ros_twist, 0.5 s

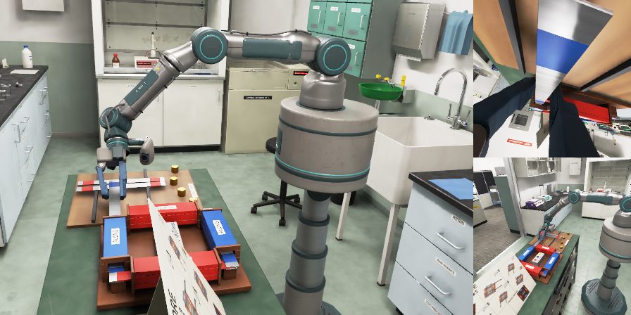R 610 420 946, -29 68 -68, -92 -39 1, 29. Base. Camera 172 1477 1492, 9 -93 -35, -99 -12 6

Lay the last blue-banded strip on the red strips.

twist: {linear: {x: -0.041, y: 0.098, z: -0.003}, angular: {x: 0.03, y: 0.00, z: 0.00}}
gripper: {position: 0.000}
cmd_vel: {linear: {x: 0.000, y: 0.000}, angular: {z: 0.000}}
